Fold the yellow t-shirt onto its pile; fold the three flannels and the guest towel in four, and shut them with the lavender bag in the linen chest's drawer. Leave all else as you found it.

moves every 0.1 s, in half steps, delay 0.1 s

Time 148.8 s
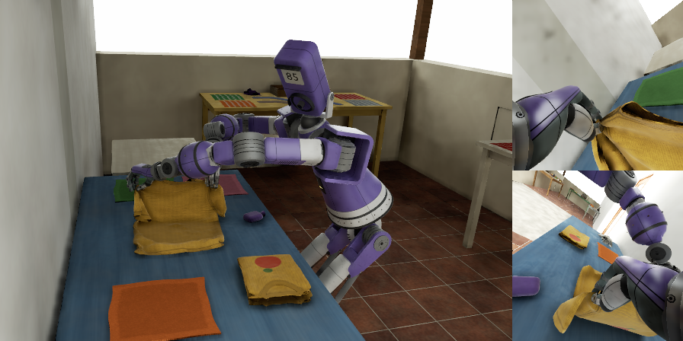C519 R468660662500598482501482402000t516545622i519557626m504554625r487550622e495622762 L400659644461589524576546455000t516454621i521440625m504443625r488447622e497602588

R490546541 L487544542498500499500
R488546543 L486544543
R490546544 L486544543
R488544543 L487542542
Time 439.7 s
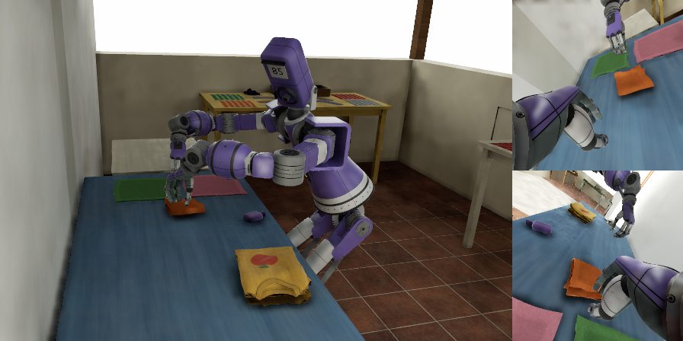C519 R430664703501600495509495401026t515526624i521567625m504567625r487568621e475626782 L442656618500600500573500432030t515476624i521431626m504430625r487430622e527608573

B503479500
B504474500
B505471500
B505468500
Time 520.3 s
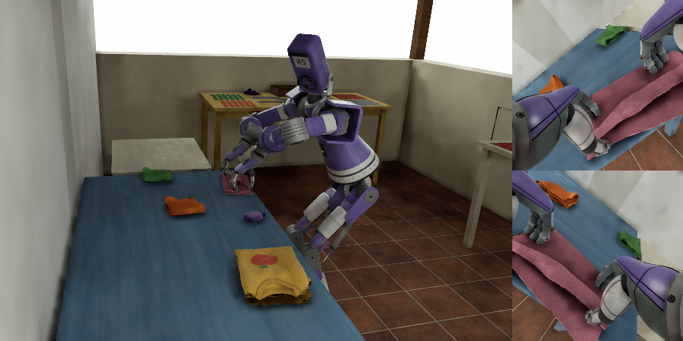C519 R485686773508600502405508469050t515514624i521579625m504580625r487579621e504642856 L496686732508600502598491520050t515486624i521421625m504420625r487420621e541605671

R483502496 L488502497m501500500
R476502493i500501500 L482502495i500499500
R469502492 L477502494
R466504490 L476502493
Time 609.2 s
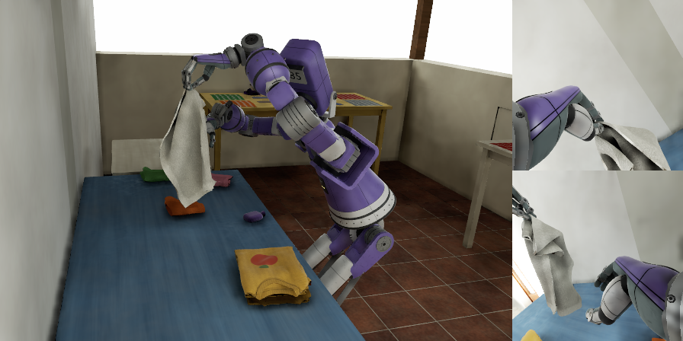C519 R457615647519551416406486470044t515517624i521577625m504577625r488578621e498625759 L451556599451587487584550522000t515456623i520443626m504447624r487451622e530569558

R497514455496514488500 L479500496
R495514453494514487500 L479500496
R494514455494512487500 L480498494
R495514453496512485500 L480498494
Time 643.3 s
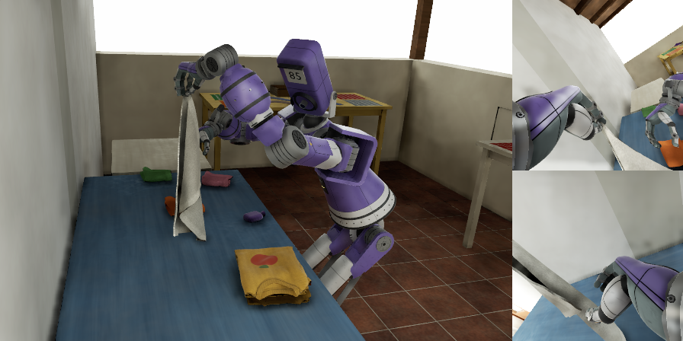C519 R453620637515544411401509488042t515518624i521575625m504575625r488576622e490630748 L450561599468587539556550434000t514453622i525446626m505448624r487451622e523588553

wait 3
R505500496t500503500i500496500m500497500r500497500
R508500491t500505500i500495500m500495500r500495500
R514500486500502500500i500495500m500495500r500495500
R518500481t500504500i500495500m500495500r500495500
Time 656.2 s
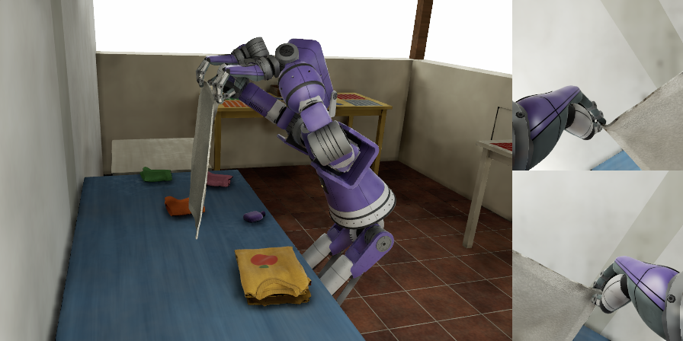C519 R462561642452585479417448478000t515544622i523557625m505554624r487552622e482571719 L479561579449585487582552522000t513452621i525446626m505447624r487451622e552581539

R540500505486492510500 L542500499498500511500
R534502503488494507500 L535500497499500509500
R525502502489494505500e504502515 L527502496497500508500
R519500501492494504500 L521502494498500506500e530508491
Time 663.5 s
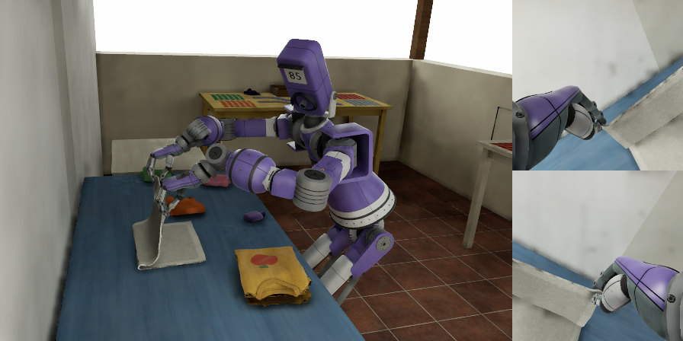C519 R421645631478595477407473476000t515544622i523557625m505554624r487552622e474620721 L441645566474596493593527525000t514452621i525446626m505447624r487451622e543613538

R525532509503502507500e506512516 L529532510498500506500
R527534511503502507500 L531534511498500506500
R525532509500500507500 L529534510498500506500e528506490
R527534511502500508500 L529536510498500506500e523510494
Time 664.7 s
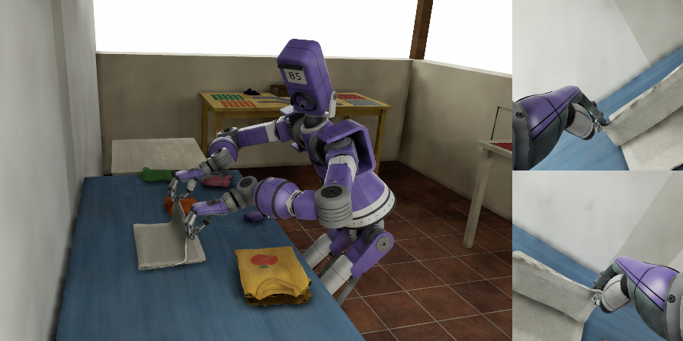C519 R436665637462591482412459477000t515544622i523557625m505554624r487552622e480633728 L458666572460591489588542524000t514452621i525446626m505447624r487451622e556622534

R522538507503502509500e508520498 L526538508499500509500
R522538507504504508500e508522498 L523538508499500509500
R522534507503504507500 L522536507498500506500
R520530506503502507500 L519532508497500505500
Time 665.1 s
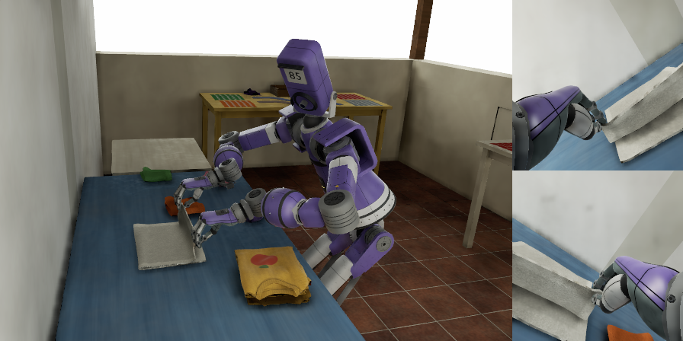C519 R441673639456588485414454477000t515544622i523557625m505554624r487552622e481638728 L463674574455588488585547523000t514452621i525446626m505447624r487451622e560626535

R514524504503502507500 L516526506498500503500
R509520504 L511520505499500504500
hold
hold
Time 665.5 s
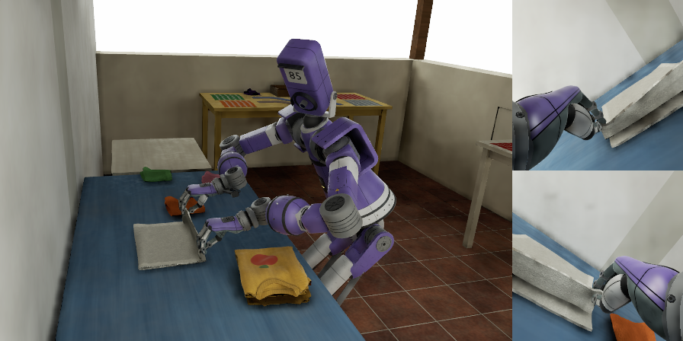C519 R444679640452587487416450478000t515544622i523557625m505554624r487552622e483642727 L466679575451586487583550523000t514452621i525446626m505447624r487451622e562630535

R500500500
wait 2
R503502502501500503500 L503504499
R506506502 L504508501
R511510502499500504500 L506512502499500502500
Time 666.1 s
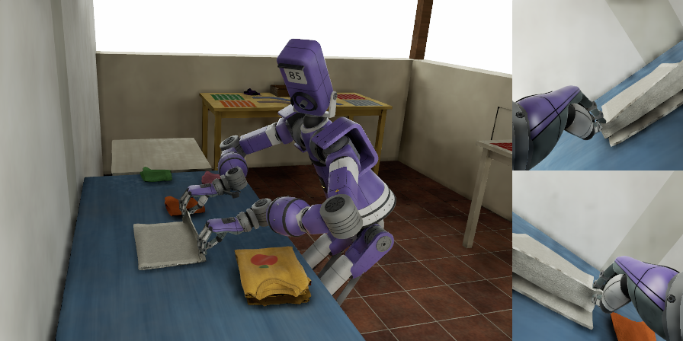C519 R444679640451586487417450478000t515544622i523557625m505554624r487552622e484642727 L467680575451586487583550523000t514452621i525446626m505447624r487451622e562630535

R513514502 L509514504498502503500
R515516503499500504500 L511518502498502503500
R515516503498500506500 L511518502499500504500
R514518504498500506500 L511518502499500504500
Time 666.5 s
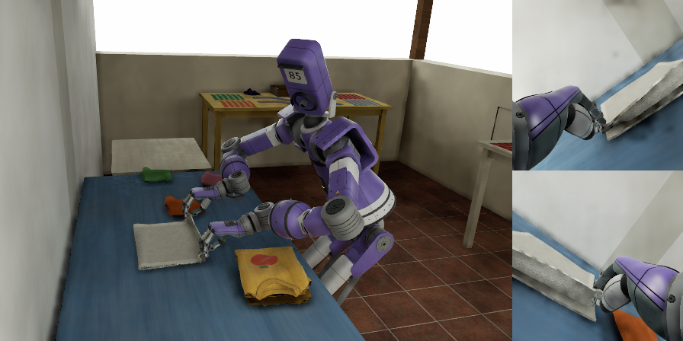C519 R447682640449585487418447478000t515544622i523557625m505554624r487552622e485645727 L468683576449585487582552521000t514452621i525446626m505447624r487451622e563632536

R512518503498500503500e505506503 L508514503498500506500
R509514504498500503500 L506512502
R504508501 L503508499
R502506501 L503504499499500502500
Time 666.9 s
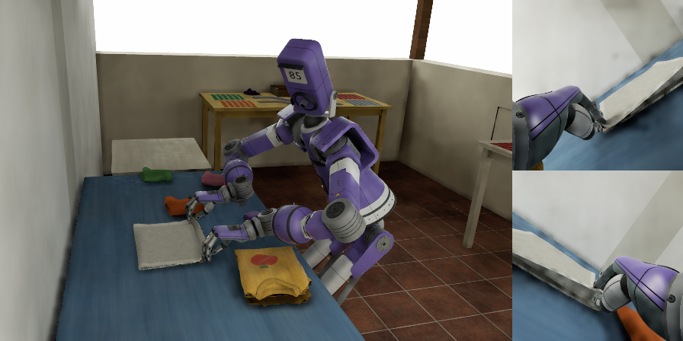C519 R449685641446583486420444479000t515544622i523557625m505554624r487552622e486647728 L470686576447583486581555521000t514452621i525446626m505447624r487451622e564633536

hold
L500500500
hold
hold
Rt503521491i497485494m500495498 Lt504484492i495514494m500505498
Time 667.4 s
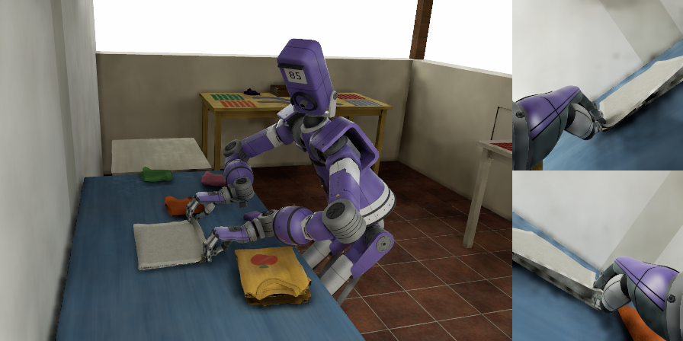C519 R449685641446583486420444479000t515544622i523557625m505554624r487552622e486647728 L470686576446583486580556521000t514452621i525446626m505447624r487451622e564633536

Rt501509496i497492497m500499499r500503500 Lt503494497i496508496m500501499r500497500
R502500501t500495502i498500500m499504501r500507500 L500498500t502508502i497499499m500495501r500492500
R503498502t500491502i499502500m499505501r500507500 L502498501500498500500t503511503i499497500m500496501
R503496502502500501500t501487502i500505500m500508501r500508500 L504496501t504518504i498492500m500493501r500490500
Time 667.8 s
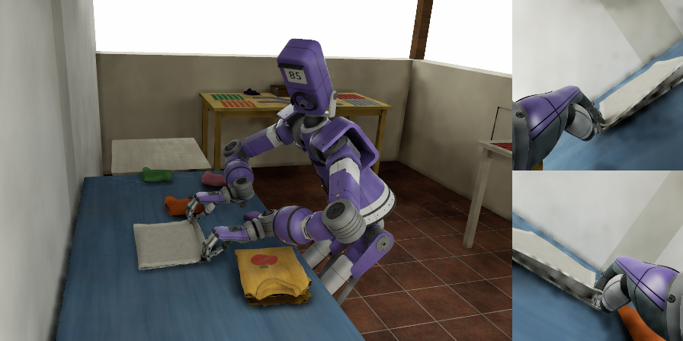C519 R450685641446583486420444479003t515540623i521558625m504557625r487558622e487647728 L470686576446583485580556521000t512457622i522444625m504443625r487444621e564633536

R506494502t500490502i500503500m500503501r500503500 L506496502t504513503i499496500m500497501r500496500
R507494500t500493500i500505500m500505500r500505500 L506494502t502512501i499491499m500493500r500493500
R509494501t500498500i500502500m500502500r500503500 L508492503t500502500i499496500m500497500r500498500
R509492504t500497500i500505500m500505500r500505500 L509490504t499503499i499491499m500492499r500494500
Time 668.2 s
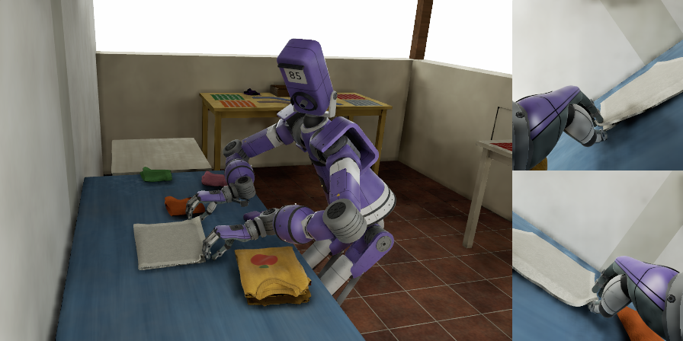C519 R451684642446583486420444479018t515530624i521563625m504563625r487564622e487647728 L472684577446583485580556521021t516472625i521436625m504437625r487437621e565633536

R512490503t500498500i500502500m500502500r500503500 L511490502501500498500t499500500i499495500m500495500r500497500
R518486505501496496500t500497500i500503500m500503500r500503500 L517486504502504494500t499503500i500493500m500493500r500496500
R523482506502490489500i500502500 L521482504501510491500t500503500i500495500m500495500r500497500
R522478507504486486500t500498500i500503500m500503500r500502500 L521478504503514488500
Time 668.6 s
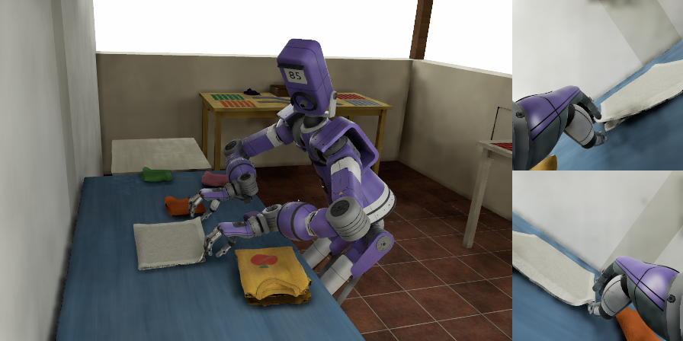C519 R455681643449585485419447476025t515527624i521567625m504567625r487567622e487645730 L475682578449585488583553519030t515473625i520428625m504429625r487433622e568629534

R517476507504484486500t500498500r500502500 L517478504503516485500t500502500m500498500r500498500
R508476503504482486500e491460525 L509478501503518485500i500501500
R498476499506480487500 L501478498503520485500t500502500i501501501r500498500
R494476494506478487500 L497478498503522485500t500501500i501502501m500501501
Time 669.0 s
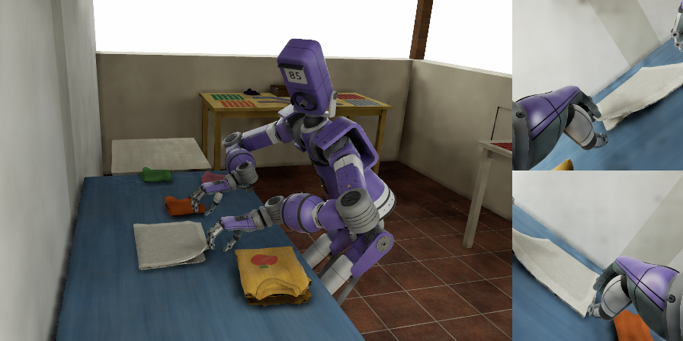C519 R457676643460590483418456463028t515525624i521569625m504569625r487569622e485638736 L478677578457590495590543509033t515475625i521427625m504428625r487431622e573622532

R493474493506476487500t500499500 L494478498502524487500t500502500
R489474491508476488500 L494476498501524488500t500501500i500502500
R486474488508474488500i500501500m500501500r500501500 L494476498499526487500t500501500r500499500
R486474486508472488500 L493478500500528486500t500501500
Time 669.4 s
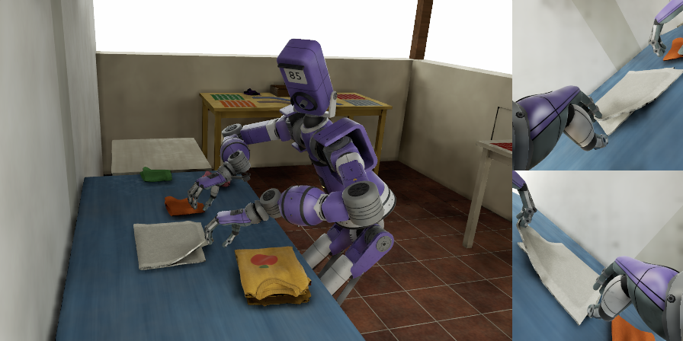C519 R456671641471594481423465447029t515525624i521569625m504569625r487569622e484629739 L477673578466594502594534492033t515477625i521428626m504429626r487429622e575617532

R486474486508472488500t500499500 L493478500500528486500t500502500r500498500
R485476483508472491500 L493480500499528487500t500501500
R485480483508472491500e487456494 L493484500498530489500t500502500i499500500m500498500
R483482482508472491500e486456488 L491486499497530491500
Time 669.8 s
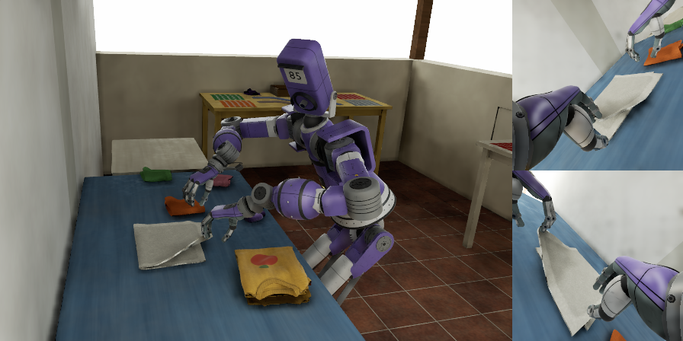C519 R453666638482597482434475429031t515524624i521570625m504570625r487570622e481620739 L475668578476597507593525472035t515478625i521428626m504429626r487427622e573614531

R483484482507472493500i500501500m500501500r500501500e487460487 L490488501497528491500i499499499m500498499r500499500e476486501
R483488479507470493500 L492492502495528489500i500499499m500498499
R483494479509470494500t500499500 L493494500495528489500t500501499i500498499m501497499r500498500
R483498479508472496500 L493498500497528491500t500501500
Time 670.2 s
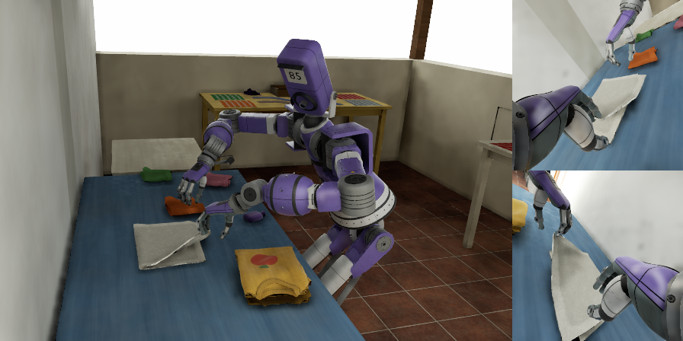C519 R450664634490598485449482416032t515524624i521570625m504570625r487571622e478613735 L474667579485598508587518453038t515479624i521426625m504426625r487426622e568612531

R483498479508474496500 L490498501497528493500t500502500i500499500m501497500
R480500480508474496500 L487498501496528495500
R478500476507472497500i500501500m500501500r500501500 L488500499494528494500i500499500m500498501r500499500
R476502472507472497500 L487502498494528494500
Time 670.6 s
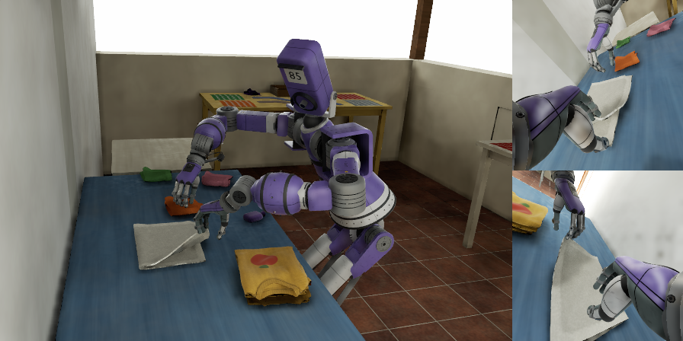C519 R446664630495599489464488408032t514523624i521571625m504571625r487571622e476610730 L472666578490599508577513438042t514481624i521424625m505425625r487425622e563612532

R476500472508472498500t501499500 L487502498494526494500t501501500m500498501r500498500
R474502471507472500500 L486502500494526494500i500500501
R474504471506472499500 L484502499495526497500t500502500m500498500
R471504468506472499500 L482502498495528497500
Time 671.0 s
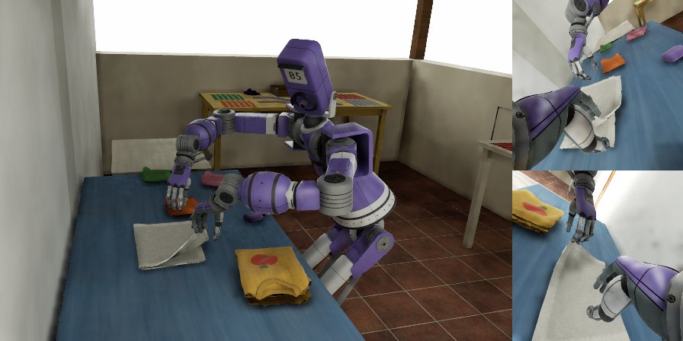C519 R440664623499600494486494401034t515522624i521571625m504571625r487572622e472612717 L469667578496600505562507422044t515482624i521422626m504423626r487423622e554613534

R469502467507470500500t500499500 L483504496495528497500t500502500i500500499m499498500r500499500
R469504467506472502500 L482504498495526497500i500500499e460500514
R467504466506472502500 L482506498495526497500i500499500m500498500r500498500e458498516
R467506466504474501500 L482506498495524497500t500501500e461496515
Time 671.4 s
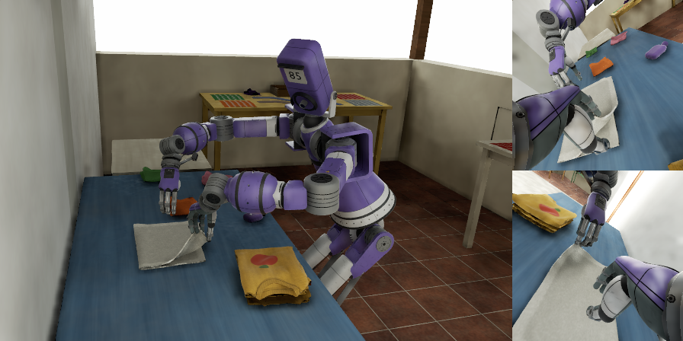C519 R433665616500600498507498400035t515522624i521571625m504571625r487572622e471614700 L465667578499600502545503411047t515484624i521422625m504421625r487422622e545614537

R471508468503476502500i500501500m500501500r500501500 L485508497497522498500t500501500m501500500e467502514
R477506477503482502500 L489504498498516499500m500501500
R484502484503486502500 L491502499498512499500
R491502492
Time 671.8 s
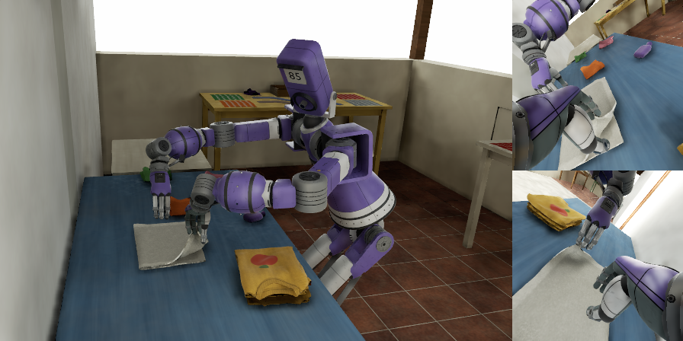C519 R429666611500600500522500402036t515522624i521572625m504572625r487573622e474615683 L463669577501600501534500406048t515484624i521421626m504421625r487421622e539614540

L497502501499502502500
L500500500
L500500500500500500500i500501499
hold
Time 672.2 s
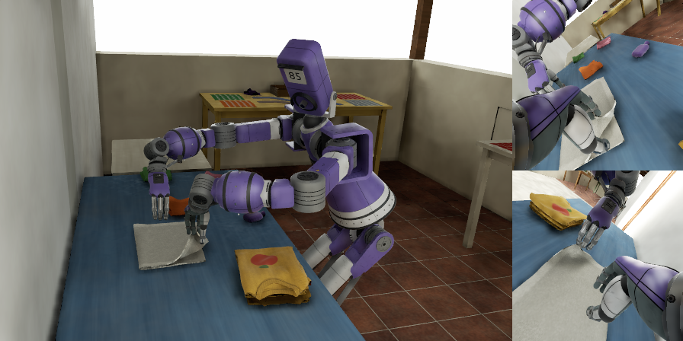C519 R428666610499600501522501403036t515522624i521572625m504572625r487573622e474615681 L462669577500600500533500405048t515484624i521422625m504422625r487421622e538614540

L500500500
hold
R501500503t500503500i500497500m500497500r500497500 Li500499501
R506500509t500504500i500498500m500499500
R517502518t501514497i499492499m500496499
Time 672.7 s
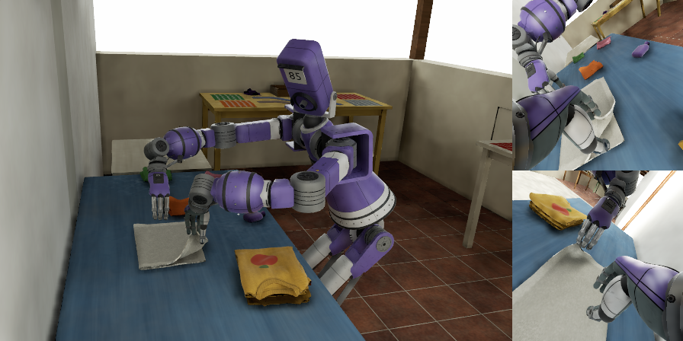C519 R428666611499600501522501402033t515523624i521571625m504571625r487571622e474615683 L462669577500600500533500405048t515484624i521422625m504422625r487421622e538614540

R526502529498498499500t500504500i500498500m500498500
R535504538t500497500i500501500m500499500e489500582
R540508541i500503500e492498581
R543510543500498500500i500501500
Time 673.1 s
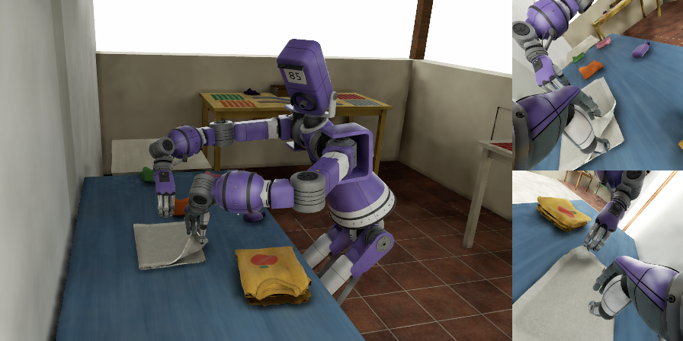C519 R434667617499600500523500403027t515527624i521569625m504569625r487570622e472615699 L462669577500600500533500405048t515484624i521421626m504422625r487421622e538614540

R543514543
R540516541 Li499501499
R538518537498498499500
R536520536
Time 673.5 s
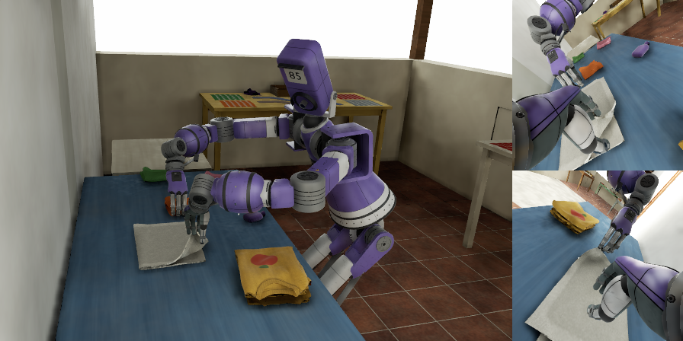C519 R443670626499600500524500403030t515524624i521569625m504569625r487570622e472617713 L462669577500600500533500405048t515484624i521422625m504422625r487421622e538614540

R534520532500498500500 Lm501500500
R532524528500498500500e508504539
R530532527500496500500e508506534
R528538523499498502500 Lm500499500
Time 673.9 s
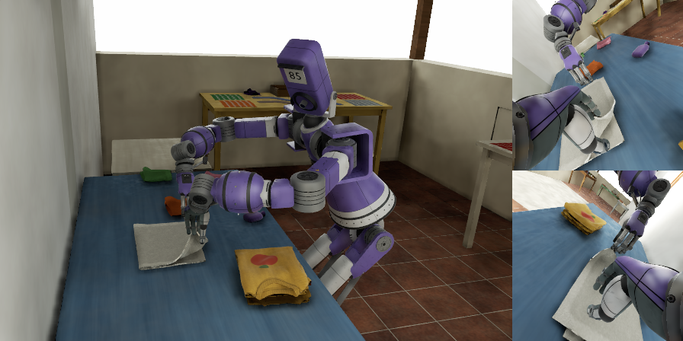C519 R450675632498600499525500403030t515524624i521569625m504569625r487570622e474619722 L462669577500600500533500405047t515484624i521422625m504422625r487421622e538614540

R524542521499498502500 Li500500501
R521544519
R516536513500498500500
R509526508
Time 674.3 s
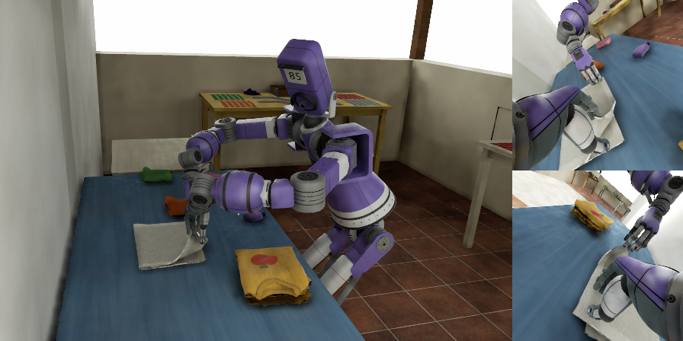C519 R455684637497600499527500404030t515524624i521569625m504569625r487570622e476623726 L462669577500600500533500405048t515484624i521422626m504421625r487421622e538614540

R505514503 Li501500500
hold
R500500500
Li500500499
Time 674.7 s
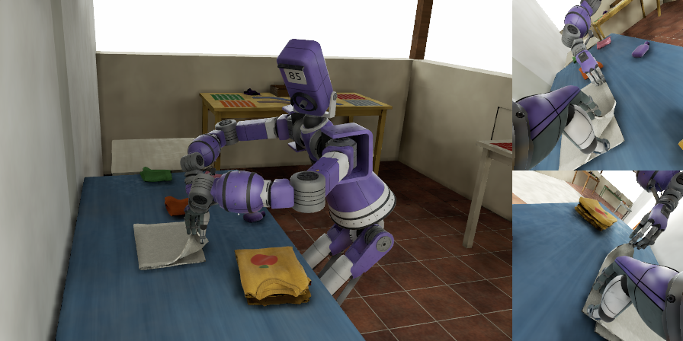C519 R456686637497600499527500404030t515524624i521569625m504569625r487570622e476624727 L462669577500600500533500405048t515484624i522422625m504421625r487421622e538614540

hold
R500504500 Li499500500
R500508500
R500510500
R500508500 Lm500501500
R500510500
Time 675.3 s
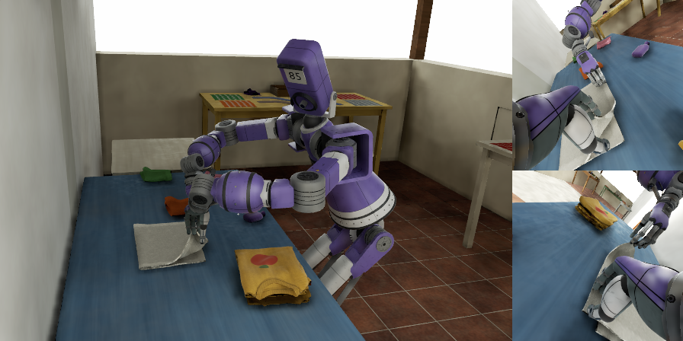C519 R456687637497600499527499404030t515524624i521569625m504569625r487570622e477624726 L462669577500600500533500405048t515484624i521421626m504421625r487421622e538614540

R500510500t500501500r500498500
Rt500507499i500497499m500499500r500495500
R499508502502500501500t501513498i500494499m500497500
R499510502t501516496i500492498m500496499
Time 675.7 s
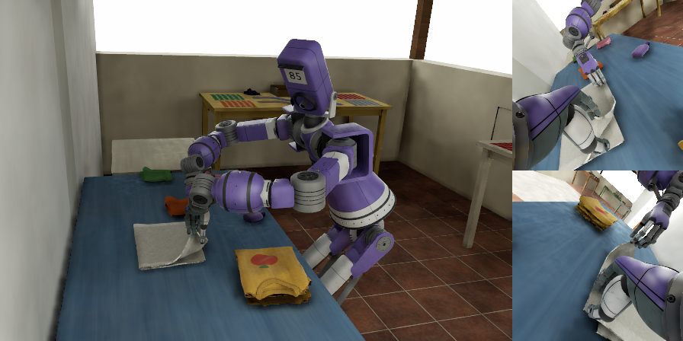C519 R456688637497600498527499404026t515527623i521567625m504568624r487567622e477625726 L462669577500600500533500405048t515484624i521422626m504422625r487421622e538614540

Rt501510498i500494499r500497500
R501508503t500502500i500497500m500498500r500496500
Rt499496502i500500501
R501510503t499495502i500501501m500500501r500496500
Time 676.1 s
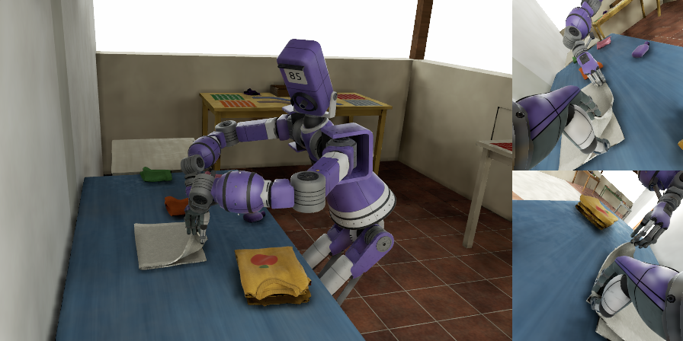C519 R456688637496600498527499404010t516538622i521561624m504564623r487564622e477625726 L462669577500600500533500405048t515484624i521422626m504422625r487421622e538614540

R499510504t499495502
Ri500502501m500500501r500497500
Rt500496501 Li500500499
Rm500500501r500497499
hold
Rt500498500i500501500m500500501
Rt500504499i500498500m500498500
R501510503t501510497i500495499m500497500 Li500500501
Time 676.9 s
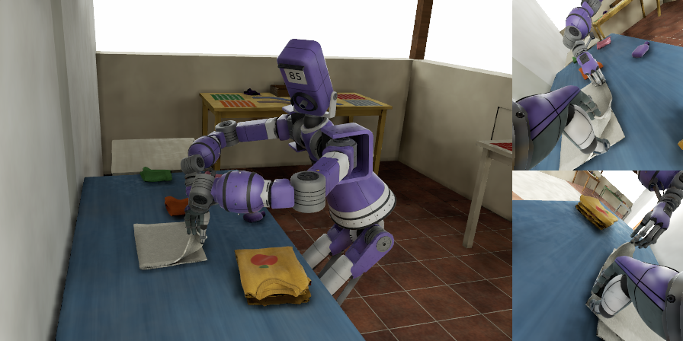C519 R456688637496600498527499404013t515534623i521561624m504563624r487559621e477625726 L463669577500600500533500405047t515484624i521422625m504422625r487421622e538614540

Rt502514496i500492498m500496499
Rt502514495i500492497m500496499
Rm500496500r500498500
Rt501509497i499494498
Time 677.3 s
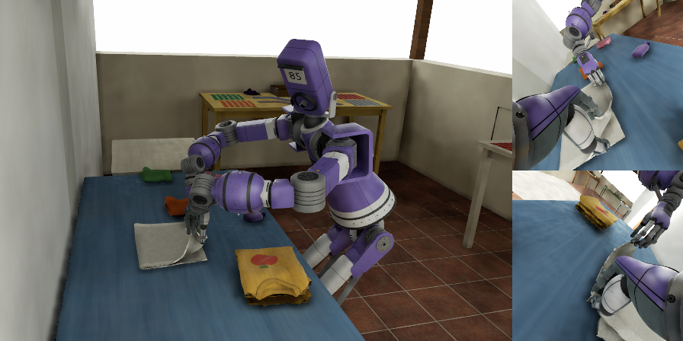C519 R456688637496600498527499404002t516541621i521558623m504559624r487558621e477625726 L462669577500600500533500405047t515484624i521422626m504422625r487421622e538614540

R499510504 Li500499500
Rt501512496i499491498m501496499r500498500 Lm500499500
Rr500497500
Rt502514495i500490497m500495499
R501512503
R501510503t502515494i500489497r501498500
Rm501495498r501498500 Li500501500m500501500
Rt502518492i499488495m501494498
Rt502519492i499487495m501493498r500497500
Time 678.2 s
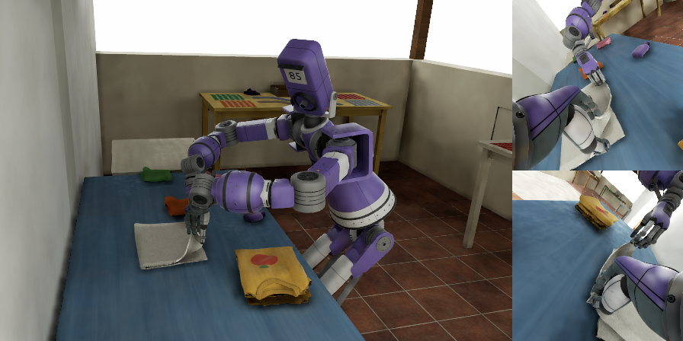C519 R456688637496600498527499404001t516541622i521556625m504557624r488554622e476625726 L462669577500600500533500405048t515484624i521422626m504422625r487421622e538614540

Rt502521490i499486494
Rt502523489i499485494m500492497
Rt502524489i499484494
hold
Rt502525488i498484493
Ri497484493m501491497r500498499 Li500500499
R501510503t502526488
hold
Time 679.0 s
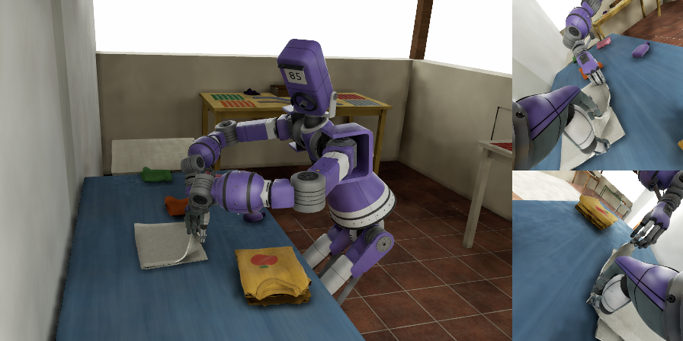C519 R456688637496600498527499404000t515541623i520556625m504556625r487553622e476625726 L463669577500600500533500405047t515484624i521422625m504422625r487421622e538614540

Ri500483493r500498500 Lm500499500
Rm500491496
Li499500501
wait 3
R496500502 L497498498
R492488502 L496494495499500502500i500501500
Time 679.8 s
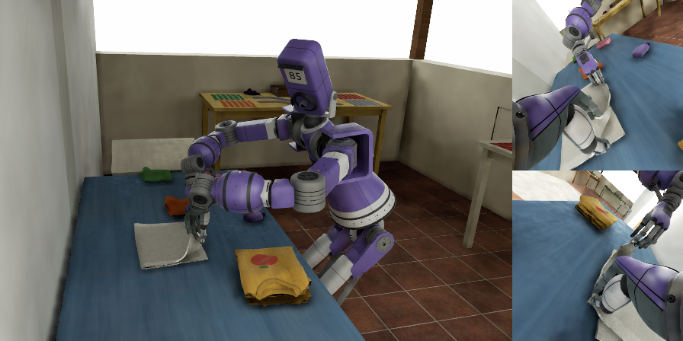C519 R456688637496600498527500404000t515541623i518556625m504556625r487552622e476625726 L463669577500600500533500405048t515484624i521421626m504421625r487421622e538614540

R484476499500502500500t504526487 L494490491
R481466497500504500500i502482492r500499500 L493486488499500502500
R477462494500504500500 L493484488499500502500
R474458495499504502500 L493482486498500503500m500501500
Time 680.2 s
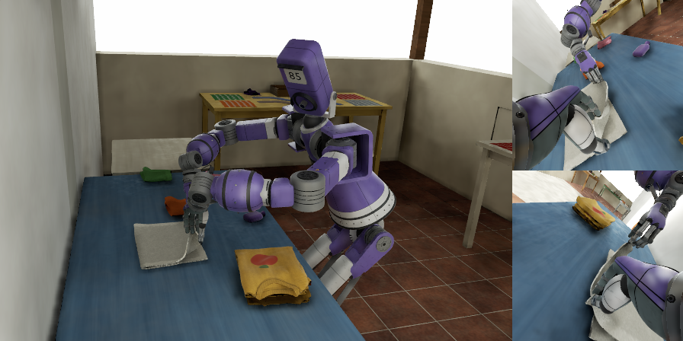C519 R453682636496600499526500403000t516541623i520556625m504556625r487551622e476622725 L461666575499600500533500405048t515484624i521422626m504421625r487421622e538613540

R476458493501504503500 L491482484
R474458495502504501500 L491482484501500503500i501501500
R474458495500504500500e493474488 L490482486499502504500
R474458495499504502500t502527487 L491482484i500500499
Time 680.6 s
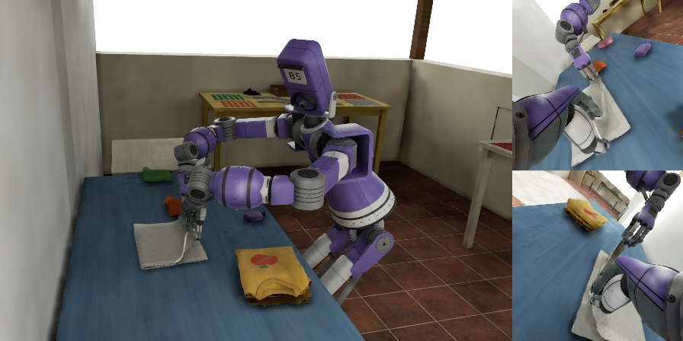C519 R448674635495600499523500403000t517541623i522556625m504556625r487550622e475619724 L459663572497600499533500405047t515484624i521422626m504422625r487421622e538612540

R474456495499504502500 L491482484498500503500
R474458495501504503500 L493484486m500499500
R477462494m501490495 L492484487499500502500
R479464496500504500500 L492484490499500502500i500500501
